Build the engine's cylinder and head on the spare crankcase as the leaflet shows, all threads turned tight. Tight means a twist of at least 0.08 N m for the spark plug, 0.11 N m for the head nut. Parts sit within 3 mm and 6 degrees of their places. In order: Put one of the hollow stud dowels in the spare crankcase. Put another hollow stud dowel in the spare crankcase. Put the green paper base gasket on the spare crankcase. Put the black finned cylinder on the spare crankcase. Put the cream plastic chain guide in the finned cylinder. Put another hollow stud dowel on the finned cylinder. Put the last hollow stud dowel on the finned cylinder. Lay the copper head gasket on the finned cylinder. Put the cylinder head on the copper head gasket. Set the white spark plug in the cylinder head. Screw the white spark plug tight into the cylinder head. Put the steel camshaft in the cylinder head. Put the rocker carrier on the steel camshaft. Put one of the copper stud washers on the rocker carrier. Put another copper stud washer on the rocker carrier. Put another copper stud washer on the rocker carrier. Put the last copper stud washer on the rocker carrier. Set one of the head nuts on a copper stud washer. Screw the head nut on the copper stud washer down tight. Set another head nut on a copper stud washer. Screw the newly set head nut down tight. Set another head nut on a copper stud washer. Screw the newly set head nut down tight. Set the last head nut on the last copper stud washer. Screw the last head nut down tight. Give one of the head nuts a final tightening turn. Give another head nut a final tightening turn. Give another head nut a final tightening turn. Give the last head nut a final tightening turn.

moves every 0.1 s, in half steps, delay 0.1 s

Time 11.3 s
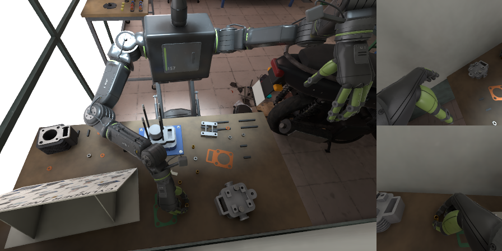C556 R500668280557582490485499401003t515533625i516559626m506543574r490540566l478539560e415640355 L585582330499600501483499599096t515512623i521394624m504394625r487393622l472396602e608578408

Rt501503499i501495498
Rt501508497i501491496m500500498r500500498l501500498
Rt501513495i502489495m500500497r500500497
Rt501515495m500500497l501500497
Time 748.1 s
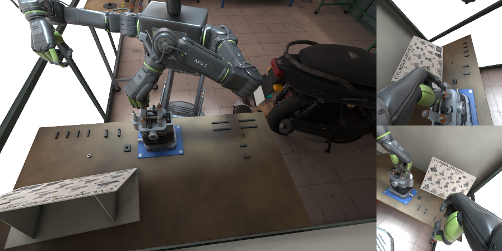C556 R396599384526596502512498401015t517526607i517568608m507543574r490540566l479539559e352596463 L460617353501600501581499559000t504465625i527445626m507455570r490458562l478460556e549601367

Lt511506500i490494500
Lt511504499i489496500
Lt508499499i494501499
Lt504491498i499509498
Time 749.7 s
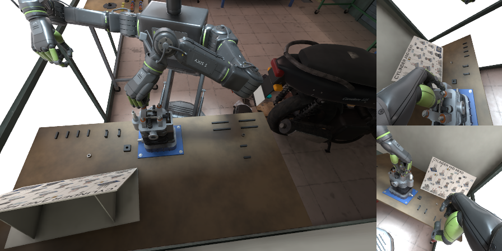C556 R396599384526596502512498401015t517526607i517568608m507543574r490540566l479539559e352596463 L461617353501600501581499559000t508464625i524446626m507455570r490458562l478460556e549601367

Lt495501500i504497500
Lt498502500i502497500
Lt503505500i497495500
Lt509506500i492494500
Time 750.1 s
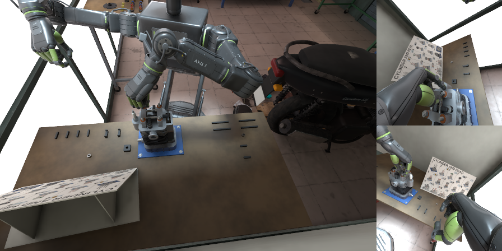C556 R396599384526596502512498401015t517526607i517568608m507543574r490540566l479539559e352596463 L461617352501600501581499559000t503465625i528444626m507455570r490458562l478460556e549601367

Lt512505500i489495500
Lt510501499i492499499
Lt505494498i496506498
Lt502487497i501514497
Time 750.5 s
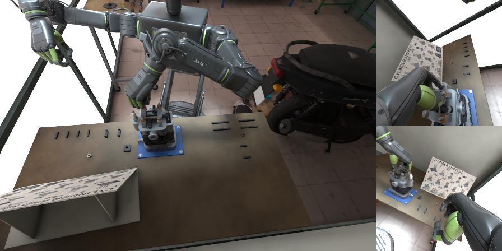C556 R396599384526596502512498401015t517526607i517568608m507543574r490540566l479539559e352596463 L461617353501600501581499559009t515470625i517439626m507455570r490458562l478460556e549601367

Lt501483496i503516496
Lt498485496i503516496
Lt497485496i502515495
Lt498485495i502515494
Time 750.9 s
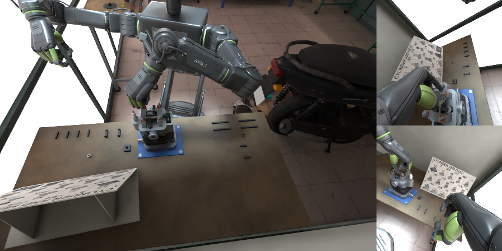C556 R396599384526596502512498401015t517526607i517568608m507543574r490540566l479539559e352596463 L461617353501600501581499559003t516467624i517443626m507455570r490458562l478460556e549601367

Lt499484495i502515494
Lt501483495i503515494
Lt501482496
Lt502482496i502515495
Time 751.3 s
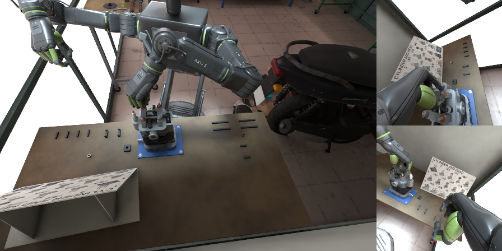C556 R396599384526596502512498401015t517526607i517568608m507543574r490540566l479539559e352596463 L460617353501600501581499559002t511467624i519444626m507455570r490458562l478460556e549601367

Lt503482496i500515495
Li499515495
Lt498498500i503501500
Lt495501500i505498500
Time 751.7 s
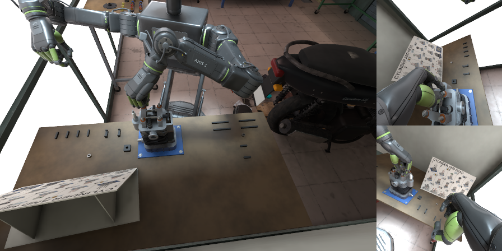C556 R396599384526596502512498401015t517526607i517568608m507543574r490540566l479539559e352596463 L461617353501600501581499559000t508464625i523446626m507455570r490458562l478460556e549601367

hold
Lt500504499i500495499
L502498503t507506500i494494500
Lt512506500i490494500
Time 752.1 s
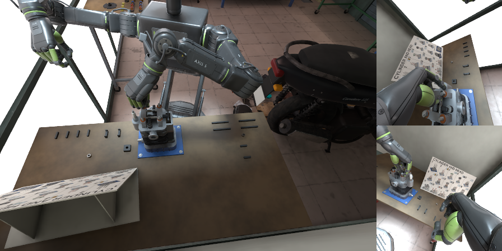C556 R396599384526596502512498401015t517526607i517568608m507543574r490540566l479539559e352596463 L461617352501600501581499559001t504465625i527444626m507455570r490458562l478460556e549601367

Lt511504500i490496500
Lt507497499i495503499
Lt503489498i499511498
Lt501483496i502517496
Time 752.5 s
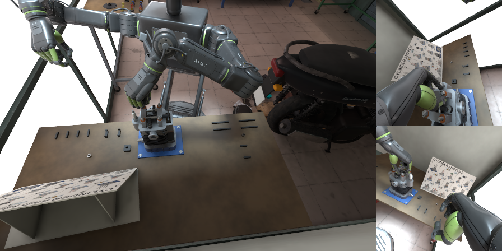C556 R396599384526596502512498401015t517526607i517568608m507543574r490540566l479539559e352596463 L461617353501600501581499559009t516470624i516439626m507455570r490458562l478460556e549601367

Lt497485496i502516495
Lt497485496i503516495
Li503516494
Lt499484495
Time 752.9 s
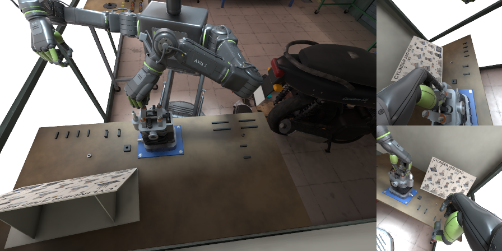C556 R396599384526596502512498401015t517526607i517568608m507543574r490540566l479539559e352596463 L460617353501600501581499559003t515467624i516443626m507455570r490458562l478460556e549601367

Lt500483495i503516494
hold
Lt501482496i503515495
Li501516495
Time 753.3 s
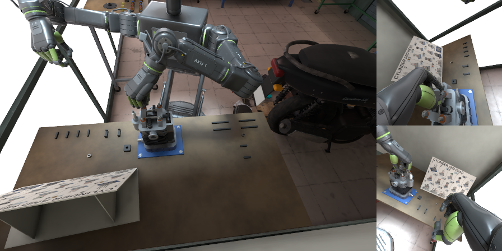C556 R396599384526596502512498401015t517526607i517568608m507543574r490540566l479539559e352596463 L460617353501600501581499559002t511466624i519444626m507455570r490458562l478460556e549601367

Lt503482496
Lt497497500i502502500
Lt496499499i505499499
Lt495501499i505498499
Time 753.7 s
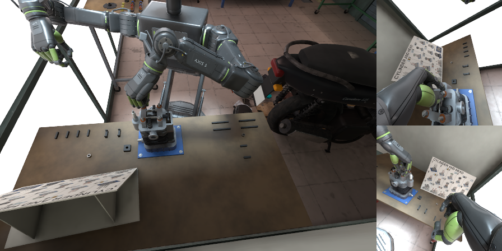C556 R396599384526596502512498401015t517526607i517568608m507543574r490540566l479539559e352596463 L461617353501600501581499559000t507465625i523446627m507455570r490458562l478460556e549601367

Lt499502499i502497499
Lt504505500i496494500
Lt510506500i491494500
Lt512505500i489495500
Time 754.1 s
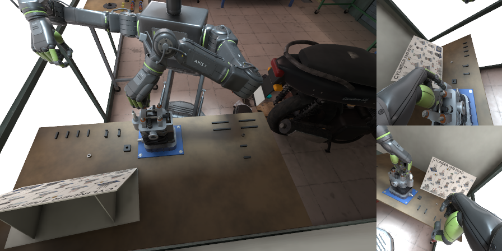C556 R396599384526596502512498401015t517526607i517568608m507543574r490540566l479539559e352596463 L461617353501600501581499559003t505466624i526443625m507455570r490458562l478460556e549601367

Lt509501500i493500500
Lt505493499i498508499
Lt501485497i501515497
Lt500483496i502517495
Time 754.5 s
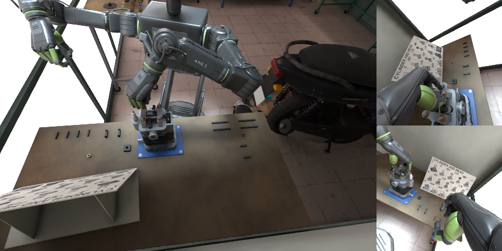C556 R396599384526596502512498401015t517526607i517568608m507543574r490540566l479539559e352596463 L461617353501600501581499559006t517469624i516440626m507455570r490458562l478460556e549601367

Lt497485496
Li503516494
Lt498484495
Li504516494
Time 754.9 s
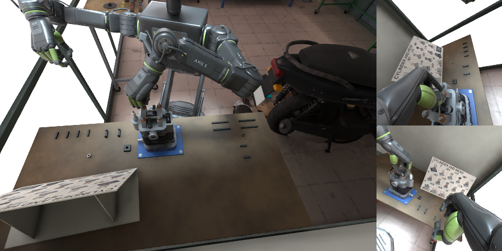C556 R396599384526596502512498401015t517526607i517568608m507543574r490540566l479539559e352596463 L460617353501600501581499559003t514467624i516443626m507455570r490458562l478460556e549601367

Lt500483495
Lt501482496
Li500516494
hold
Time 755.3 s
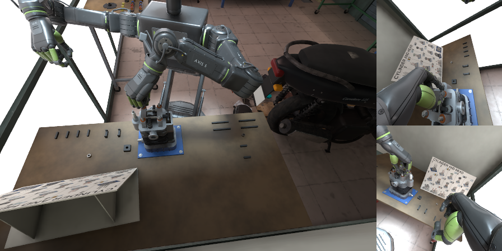C556 R396599384526596502512498401015t517526607i517568608m507543574r490540566l479539559e352596463 L461617353501600501581499559001t510466624i521444626m507455570r490458562l478460556e549601367

Lt504483496
Lt496498500i504501500
Lt494500500i507499500
Lt496501499i506498500
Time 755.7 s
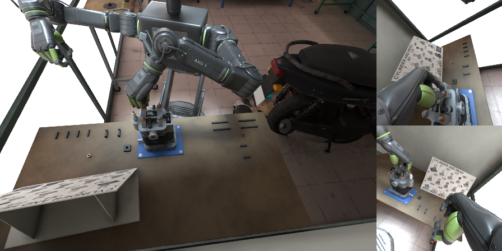C556 R396599384526596502512498401015t517526607i517568608m507543574r490540566l479539559e352596463 L461617353501600501581499559000t507465625i522445626m507455570r490458562l478460556e549601367

Lt501504499i499496499
Lt508506500i493494500
Lt512506500i489495500
Lt510502500i491498500
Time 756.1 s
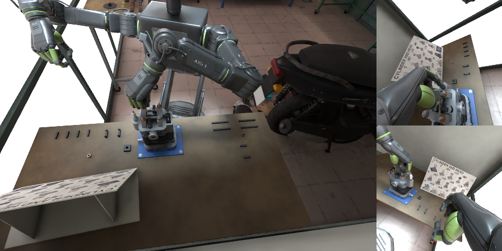C556 R396599384526596502512498401015t517526607i517568608m507543574r490540566l479539559e352596463 L461617353501600501581499559005t506468624i524441625m507455570r490458562l478460556e549601367

Lt506496499i496505499
Lt502488497i500512497
Lt501483496i502517496
Lt498484496i503516495
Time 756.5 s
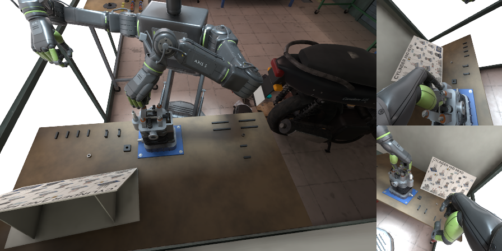C556 R396599384526596502512498401015t517526607i517568608m507543574r490540566l479539559e352596463 L461617353501600501581499559005t516468624i516441625m507455570r490458562l478460556e549601367

Li503516495
Lt498484495i503516494
Lt500484495
Lt501483495i503516494
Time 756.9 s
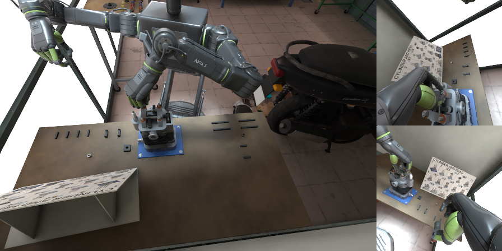C556 R396599384526596502512498401015t517526607i517568608m507543574r490540566l479539559e352596463 L460617353501600501581499559003t513467624i517443626m507455570r490458562l478460556e549601367

hold
Lt502482496
Li500516494
hold
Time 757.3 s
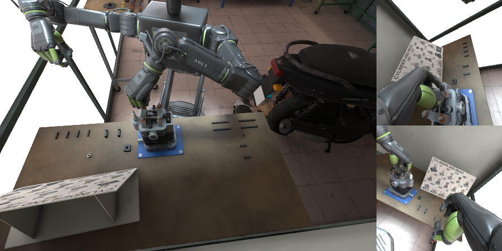C556 R396599384526596502512498401015t517526607i517568608m507543574r490540566l479539559e352596463 L461617353501600501581499559000t509465624i522445626m507455570r490458562l478460556e549601367

Lt498498500i502501500
Lt497501500i503497500
Lt497502500i503496500
Lt500504500i501495500
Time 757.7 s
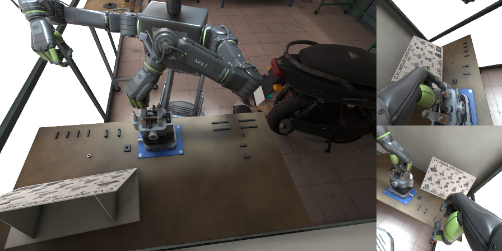C556 R396599384526596502512498401015t517526607i517568608m507543574r490540566l479539559e352596463 L461617353501600501581499559000t505464624i526446626m507455570r490458562l478460556e549601367

Lt505506500i495494500
Lt511506500i490494500
L502498503t512504500i490496500
Lt508499500i494502500
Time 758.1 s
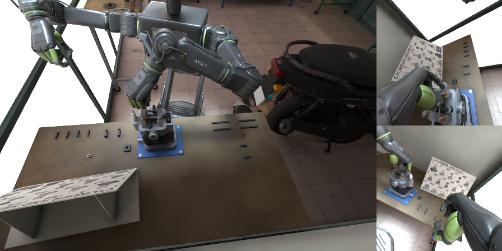C556 R396599384526596502512498401015t517526607i517568608m507543574r490540566l479539559e352596463 L461617353501600501581499559007t509469624i522440625m507455570r490458562l478460556e549601367

Lt503491498i498510498
Lt501484496i501516496
Lt497485496i502516495
hold
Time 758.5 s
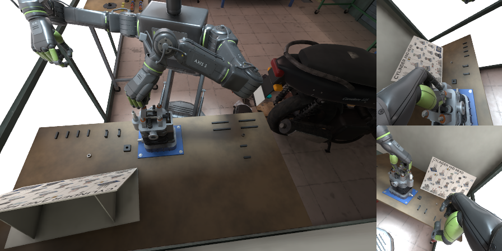C556 R396599384526596502512498401015t517526607i517568608m507543574r490540566l479539559e352596463 L460617353501600501581499559004t516467624i516442625m507455570r490458562l478460556e549601367

Lt498485496i503515495
hold
Lt500484495i504516494
Lt500483495
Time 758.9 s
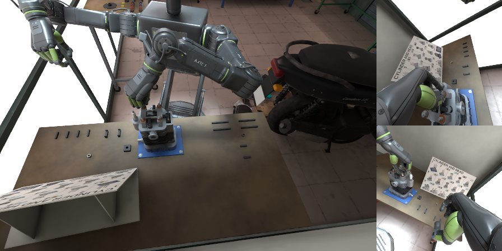C556 R396599384526596502512498401015t517526607i517568608m507543574r490540566l479539559e352596463 L460617353501600501581499559003t513467624i517443626m507455570r490458562l478460556e549601367

Lt500482496
Lt502482496i500516494
hold
Lt497497500i502502500
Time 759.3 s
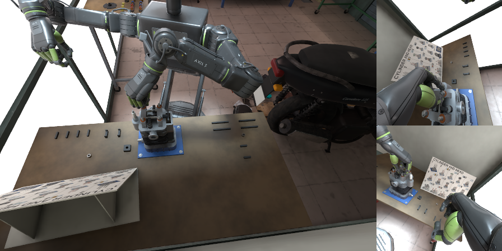C556 R396599384526596502512498401015t517526607i517568608m507543574r490540566l479539559e352596463 L461617353501600501581499559000t509465625i522445626m507455570r490458562l478460556e549601367

Lt497499500i503499500
Lt496501500i504497500
Lt498502500i502497500
Lt503505500i498495500
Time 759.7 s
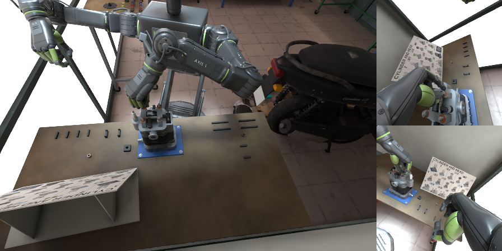C556 R396599384526596502512498401015t517526607i517568608m507543574r490540566l479539559e352596463 L461617353501600501581499559000t504464625i526446626m507455570r490458562l478460556e549601367

Lt509506500i492494500
Lt512505500i489495500
Lt510502499i492499500
Lt505494498i496506499
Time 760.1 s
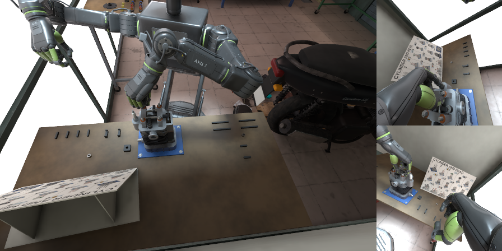C556 R396599384526596502512498401015t517526607i517568608m507543574r490540566l479539559e352596463 L461617353501600501581499559008t512470625i520439626m507455570r490458562l478460556e549601367

Lt502487497i501514497
Lt501483496i502517495
Lt497485496
Li503515495
